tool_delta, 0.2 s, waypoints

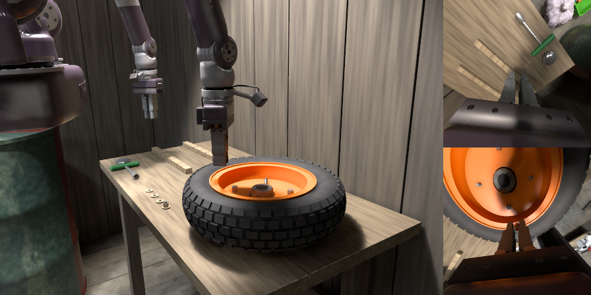R -11 220 707, -1 100 0, -19 -1 -98, 12. L -253 193 1166, 0 100 0, -90 0 43, 13. Base. Camera 380, -1 27 96, 100 4 0

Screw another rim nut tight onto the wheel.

R552530502499501467495 L500500500 B500500500
